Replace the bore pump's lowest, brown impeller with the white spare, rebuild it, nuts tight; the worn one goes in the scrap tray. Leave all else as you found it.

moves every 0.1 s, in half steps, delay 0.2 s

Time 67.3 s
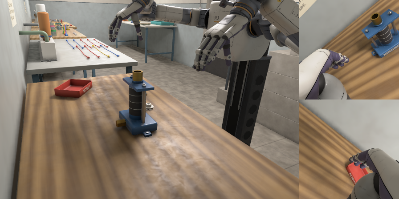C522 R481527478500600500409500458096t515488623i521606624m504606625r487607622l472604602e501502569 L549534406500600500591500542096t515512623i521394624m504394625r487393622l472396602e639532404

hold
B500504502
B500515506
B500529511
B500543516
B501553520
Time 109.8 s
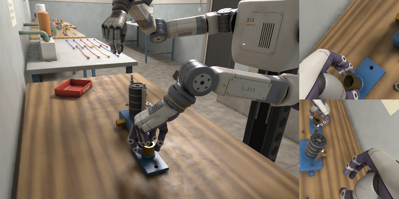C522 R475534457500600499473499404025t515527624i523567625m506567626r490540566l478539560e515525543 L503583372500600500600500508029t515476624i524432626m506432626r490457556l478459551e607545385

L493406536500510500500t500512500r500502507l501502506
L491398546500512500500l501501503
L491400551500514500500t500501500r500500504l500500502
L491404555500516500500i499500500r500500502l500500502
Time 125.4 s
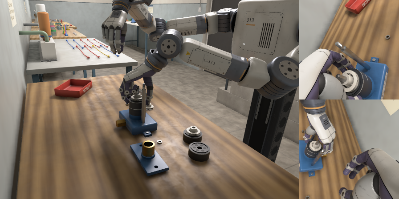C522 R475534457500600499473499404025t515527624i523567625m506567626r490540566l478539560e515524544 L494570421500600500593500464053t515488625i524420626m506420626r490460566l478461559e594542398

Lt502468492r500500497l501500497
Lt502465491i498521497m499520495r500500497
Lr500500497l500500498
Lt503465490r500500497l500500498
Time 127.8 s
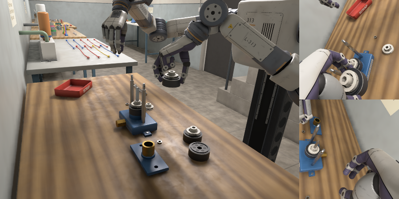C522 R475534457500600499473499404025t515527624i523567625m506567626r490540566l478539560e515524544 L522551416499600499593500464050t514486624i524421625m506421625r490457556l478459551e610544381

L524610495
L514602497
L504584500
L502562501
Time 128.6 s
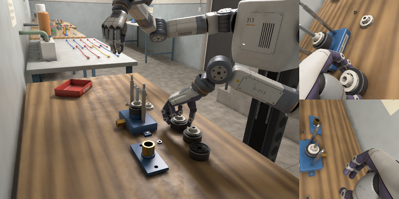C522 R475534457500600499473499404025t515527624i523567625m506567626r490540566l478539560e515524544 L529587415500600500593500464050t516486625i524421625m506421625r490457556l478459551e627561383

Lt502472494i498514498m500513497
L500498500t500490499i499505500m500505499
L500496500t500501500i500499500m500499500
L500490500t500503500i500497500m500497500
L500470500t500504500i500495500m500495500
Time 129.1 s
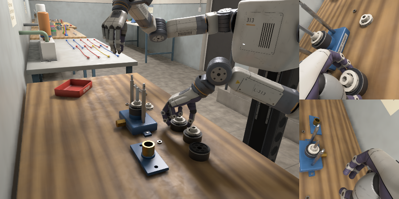C522 R475534457500600499473499404025t515527624i523567625m506567626r490540566l478539560e515524544 L529587415500600499593500464052t515487625i523420626m506420625r490457556l478459551e627561383

L498444499t500508500i500492500m500492500r500502504l500500503
L491416501t500505500i500495500m500495500l500501503
L483398504t500501500i500500499m500499500r500502507l501502506
L473390506i500502500r500501504l501501503
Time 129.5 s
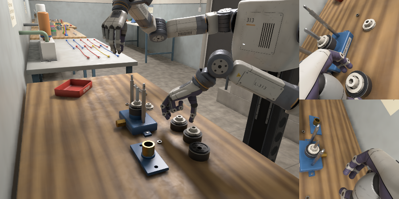C522 R475534457500600499473499404025t515527624i523567625m506567626r490540566l478539560e515524544 L529580415500600500593500464065t515493625i524413626m506413626r490458558l478459553e625559382

L467392505r500500504l500500503
L463394506r500500502l500500502
L457398508r500500502
L439414511r500500502
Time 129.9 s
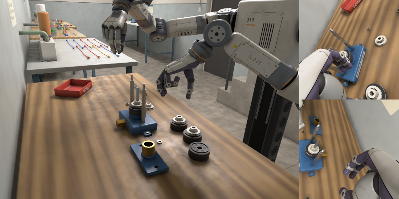C522 R475534457500600499473499404025t515527624i523567625m506567626r490540566l478539560e515524544 L524559416500600499593500464064t515493625i524414626m506414626r490459564l478460557e615550381

L420436513l501500501
L401464518t500499500r500501501
L394492518
L409532515l500501501
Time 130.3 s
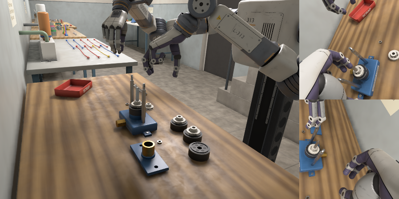C522 R475534457500600499473499404025t515527624i523567625m506567626r490540566l478539560e515524544 L511543418500600500593500464064t515493625i524414626m506414626r490459566l479460559e602537386

L432566510
L463596504
L487608501
L499610497
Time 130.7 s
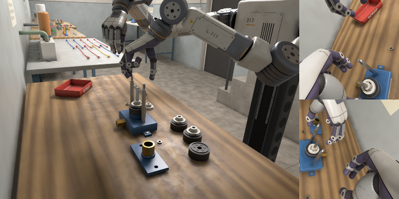C522 R475534457500600499473499404025t515527624i523567625m506567626r490540566l478539560e515524544 L495550421501600500593499463063t515492625i524414626m506414626r490460566l479461560e591532396

L503598499
L502578501
L500556500
L500530500
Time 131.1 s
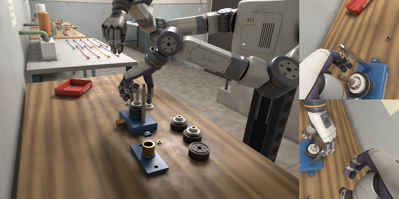C522 R475534457500600499473499404025t515527624i523567625m506567626r490540566l478539560e515524544 L494570421500600500593500464063t515492625i524414626m506414626r490460566l479461560e593542399

L500512500
hold
hold
Lt500489500i500511500m500512500
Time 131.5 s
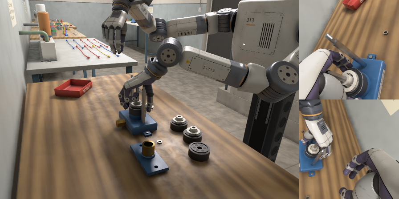C522 R475534457500600499473499404025t515527624i523567625m506567626r490540566l478539560e515524544 L494576421500600500593500464063t515492625i524414626m506414626r490460566l479461560e594545399

hold
Lt500501500i500501500m500501500
Lt501489498i499504499m500504498r500499499l500499498
Lt502474495i499510498m500511496r500500497l501500497
Lt503465491i499516497m500516495l501500497
Li499516498m500516496r500500497l501499497
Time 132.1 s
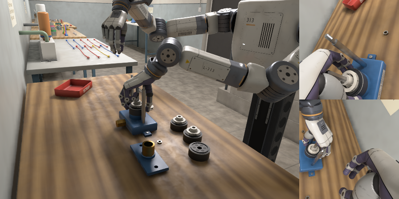C522 R475534457500600499473499404025t515527624i523567625m506567626r490540566l478539560e515524544 L494576421500600500593500464053t515487625i524419626m506419626r490460566l478461559e594545399

Lt503464490i498520497m500520495r500500497l501499497
Lr500500497
Lr500500497l500500498
L500490500
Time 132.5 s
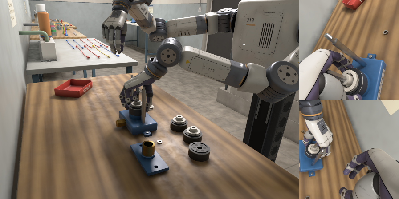C522 R475534457500600499473499404025t515527624i523567625m506567626r490540566l478539560e515524544 L494576421500600499593500464050t515485624i524420625m506420625r490460562l479460555e594545399

L500476500r500499497l500500498e499486491
L500460500
L500448500
L502442501r500499499l500499499
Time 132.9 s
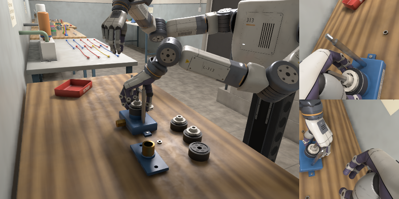C522 R475534457500600499473499404025t515527624i523567625m506567626r490540566l478539560e515524544 L494575421501600500593499464050t515485625i524420625m506421625r490460559l479460553e594545399

L502438501
L500440500
L499442502r499499499l500499499
L502446501
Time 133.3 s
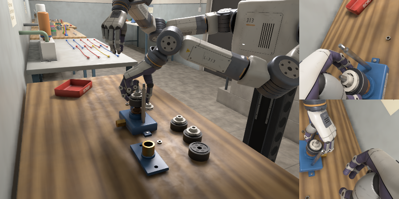C522 R475534457500600499473499404025t515527624i523567625m506567626r490540566l478539560e515524544 L494566421500600500593500464050t516485625i524420626m506421626r490459557l479459552e593540398

L502448501
L502450501t503465491i498518497m500518495r500499499
L500450500
L513440506
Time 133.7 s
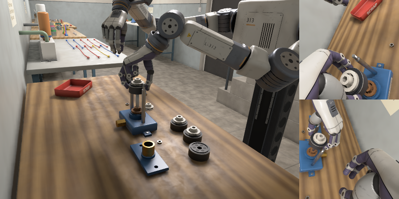C522 R475534457500600499473499404025t515527624i523567625m506567626r490540566l478539560e515524544 L494555421499600500593500464050t516485625i524420626m506421625r490458556l478458551e591535397

L537432516
L566446529
L588480538
L589528541e548550464
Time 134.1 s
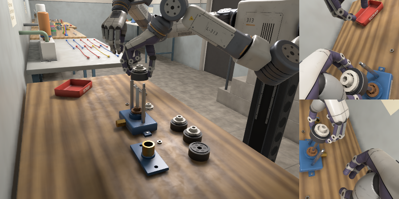C522 R475534457500600499473499404025t515527624i523567625m506567626r490540566l478539560e515524544 L497544422500600500593500464050t516485625i524420626m506421626r490457555l478458551e590531396

L574568534
L556596526
L540612517
L531616513
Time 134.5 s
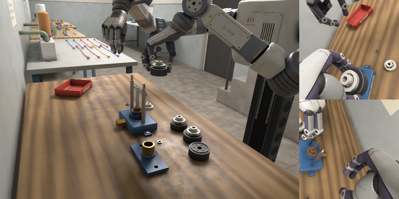C522 R475534457500600499473499404025t515527624i523567625m506567626r490540566l478539560e515524544 L513546429499600499593501464050t516485625i524420626m506421626r490457555l478458551e599539389

L526616511
L519610511
L511602505
L504584502
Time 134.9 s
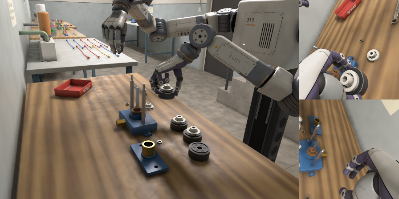C522 R475534457500600499473499404025t515527624i523567625m506567626r490540566l478539560e515524544 L520568433500600500593500464050t516485625i524420626m506421625r490457555l478458551e609553389

L500562500
L500538500
L500518500
hold
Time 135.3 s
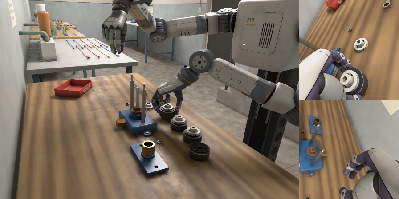C522 R475534457500600499473499404025t515527624i523567625m506567626r490540566l478539560e515524544 L521585433500600500593500464050t516485625i524420626m506421626r490457555l478458551e614560391

hold
hold
R508504482t500499500i500501500 L500500500t500482497i499509499m500509498
R519508460500498500500 L500498500t500499500i500500501m500501500
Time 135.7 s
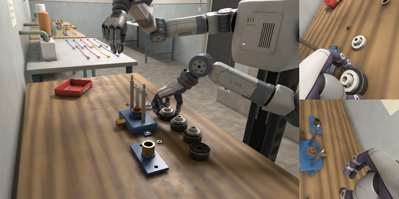C522 R475534457500600499473499404025t515527624i523567625m506567626r490540566l478539560e515524544 L521587433500600500593500464050t516485625i524420626m506421625r490457555l478458551e615561391

R533514434497496501500 L500496500t500502500i500498500m500498500
R543518416 L501492498t500503500i500496500m500496500
R549522406497496501500 L500470500t500509499i500492499m500492499r500501502l500501501
R550522404495496502500 L499444497t500507500r500502506l501502505
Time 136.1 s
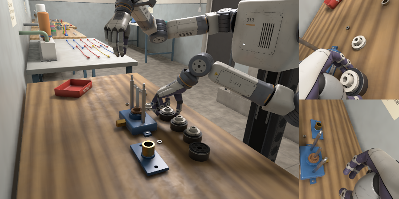C522 R480536448500600498475498403026t515526624i523568625m506567626r490540566l478539560e515525540 L521587433500600499593500464055t516488625i524418626m506419626r490457555l478458551e615561391

R549524406495496502500 L498418490t499503500i500499500m500498500r500501504l500501504
R547532411496496500500 L495404481t499499500r500501503l501502504
R536556433 L491396470500502500500t499498500r500501505l500501504
R523584456 L490398463t500498500m500501500l501501504
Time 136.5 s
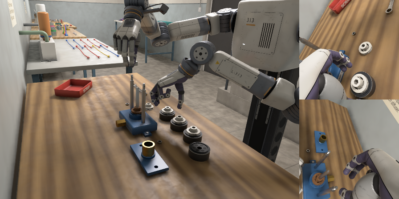C522 R489540429499600496477496403026t515526624i523568625m506567626r490540566l478539560e516528527 L521575432500600499593500464067t515495624i524413625m506413625r490459560l478460555e612557389

R510602482497500501500e513550506 L488400458r500499503
R502606494e513550516 L487402455501502498500r500500502
R500600500 L485410444l500500501
R500590500 L482422431500504500500
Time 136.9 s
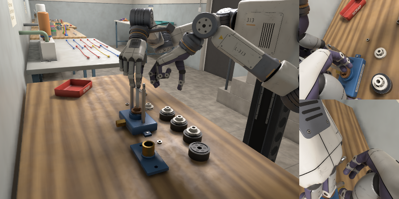C522 R494557421499600495478495403026t515526624i523568625m506567626r490540566l478539560e519535522 L519555424500600500593500463064t515493624i524414626m506414625r490459565l479461559e607547386

R500572500 L477444412
R500550500 L475462402500504500500
R500526500 L473476395500504500500
L473480397
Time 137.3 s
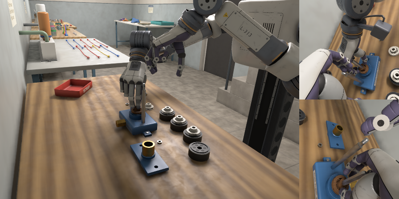C522 R494573421499600494478494403026t515526624i523568625m506567626r490540566l478539560e522543524 L515541410500600500592500461064t515493624i524414626m506414625r490460566l479461560e604536383

L474482404499504502500
L478486414
L482490436
L489492456500502500500
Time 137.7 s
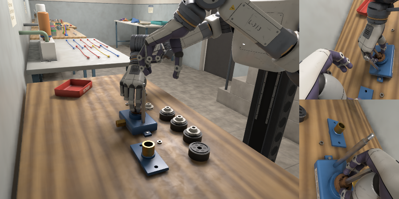C522 R494576421499600494478494403026t515526624i523568625m506567626r490540566l478539560e522545524 L510537390500600500591500458064t515493624i524414626m506414625r490460566l479461560e602528382

L493496480
hold
L500500500
hold
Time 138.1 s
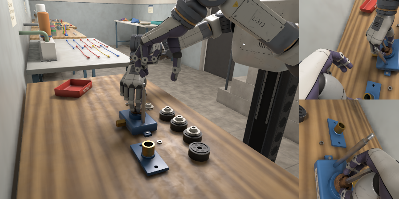C522 R494576421499600494478494403026t515526624i523568625m506567626r490540566l478539560e522545524 L508536382500600501590500457064t515493624i524414626m506414625r490460566l479461560e600522382

Rt500500501
Rt500505500i500495500m500494499
Rm500494500
Rt500506500i500495500m500495500
Rt500501500i500495500m500495500
Ri500495500m500495500
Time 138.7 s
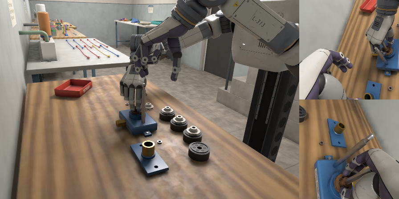C522 R494575421499600494478494403020t515528625i523564625m506563625r490540566l478539560e522545524 L508536382500600500590500457064t515493624i524414626m506414625r490460566l479461560e600522382

Ri500495500m500499500
Rt501513496i499497498m500495497r500500499l501500499
Rt502524492i499493497m500491495r500500497l501500497
Rt502524492i499492496m500490495
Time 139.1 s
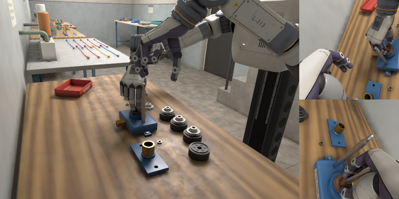C522 R494575421499600494478494403016t515528625i524559626m506560626r490540566l478539560e522545524 L508536382500600500590500457064t515493624i524414626m506414625r490460566l479461560e600522382

Rt502522493r500500497l501500497
Ri498492497r500500497
Rr500500497l501500498
Rr500500497l500500498
hold
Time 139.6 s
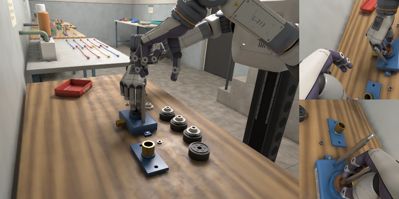C522 R494576421499600495478495403015t515529625i524559625m507560625r490540562l479539556e522545524 L508536382500600500590500457064t515493624i524414626m506414625r490460566l479461560e600522382

Rr500501497l500500498
R500500500500498500500
R500500500500486500500
R500500500498474499500r500501498l500501499
R500500500498466499500
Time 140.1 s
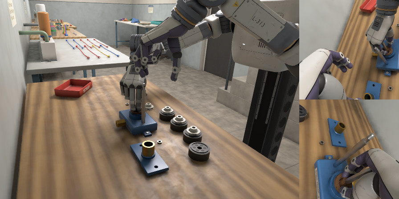C522 R494576421499600495479495402015t515530625i523559625m507560625r490541558l479539553e522545524 L508536382500600500590500457064t515493624i524414626m506414625r490460566l479461560e600522382

R500500500497466501500
R500500500499478502500m499491496r499501499l500501499
Rt500522492i499491497
R502500501500506500500t500525491i499490497m499491496r499502499l500501499
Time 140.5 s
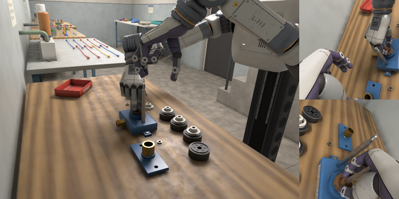C522 R493576422500600494500494400014t517530625i523560625m507558625r490541556l478540552e522543522 L508536382500600500590500457064t515493624i524414626m506414625r490460566l479461560e600522382

R502500501498512499500t500528489i498488496m499489495
R500498500498512499500t500529488i498487495m499488494r500501500
R500496500
hold
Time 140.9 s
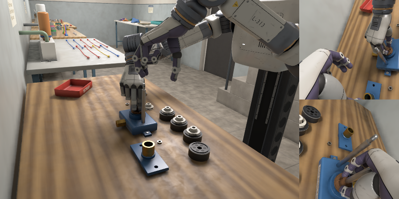C522 R494576422500600494497494400013t516530625i524559625m506559625r489543556l478542551e522544522 L508536382500600500590500457064t515493624i524414626m506414625r490460566l479461560e600522382

R500492500
R500490500
R500488500
R501486498
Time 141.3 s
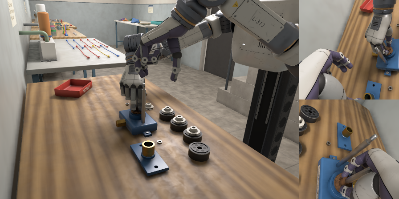C522 R494575422500600495495495400013t515531624i525559625m505558625r490543556l478542551e522544523 L508536382500600500590500457064t515493624i524414626m506414625r490460566l479461560e600522382

R501484498t504527490i496486495m500487494
R503480499
R502476501
R500472500i498484493
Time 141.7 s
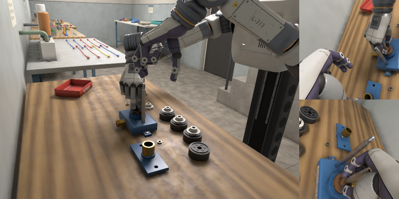C522 R493574422500600494495494400010t513534624i524559625m505558625r490543556l478542551e522543523 L508536382500600500590500457064t515493624i524414626m506414625r490460566l479461560e600522382

R500468500
R502456501
R502450501
R502448501
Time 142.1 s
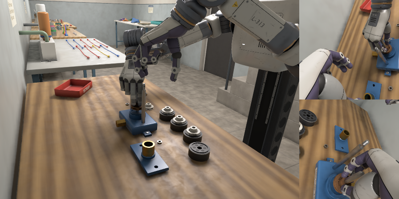C522 R493570422500600494495494400010t514534624i525559625m505558625r490543556l478542551e521542523 L508536382500600500590500457064t515493624i524414626m506414625r490460566l479461560e600522382

R502450501e491474496 L502498501
R502450501e491472496
R502450501t505527489e493474497
R502450501e494476493
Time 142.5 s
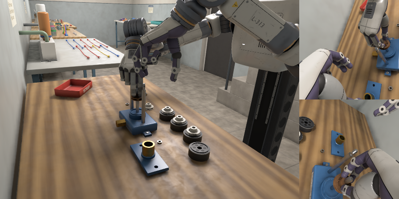C522 R493562422500600494495494400009t514533624i525559625m505557625r490543556l478542551e520538522 L508536382500600500590500457064t515493624i524414626m506414625r490460566l479461560e600522382

R502450501e494476493
R502452501e494476493
R502458501e496482494
R502482501e497488497
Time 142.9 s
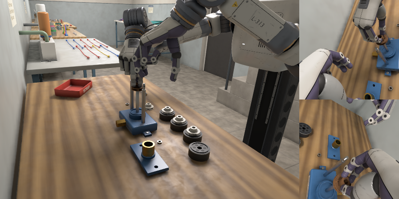C522 R493553422500600494495494400009t515533624i525559625m505557625r490543556l478542551e519534521 L507536382500600500590500457064t515493624i524414626m506414625r490460566l479461560e600522382

R500504500
hold
hold
hold
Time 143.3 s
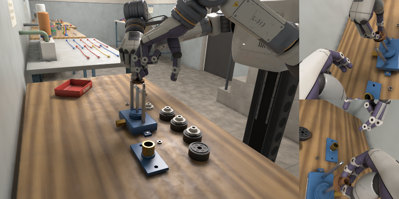C522 R494549421500600494495494400009t515533624i525559625m505557625r490543556l478542551e518531520 L508536382500600500590500457064t515493624i524414626m506414625r490460566l479461560e600522382

R497472503t503525490i496485494m500490495
R490448509500504500500t503523491i496486495m500491496
R466444533499516502500t503522492m500492496
R441466562498530504500t503521492i496487495
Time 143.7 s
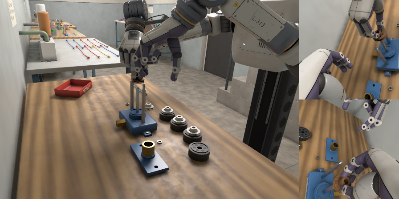C522 R493546422500600494495494400009t515533624i525559625m506557625r490543556l478542551e518530520 L508536382500600500590500457064t515493624i524414626m506414625r490460566l479461560e600522382

R421484581497538503500t503520493
R417498586497540503500t502519493m500493497
R418510584497540503500
R419518583497540503500i498487495
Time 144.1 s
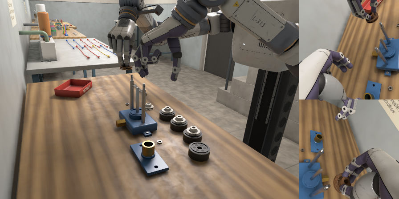C522 R481540434497600493475492403010t516533624i523560626m506557625r490543556l478542551e516527528 L508536382500600500590500457064t515493624i524414626m506414625r490460566l479461560e600522382

R422528580497540503500m500494497e503510564
R422536580497538503500t501518493
R425542579498538506500
R423544578498538506500
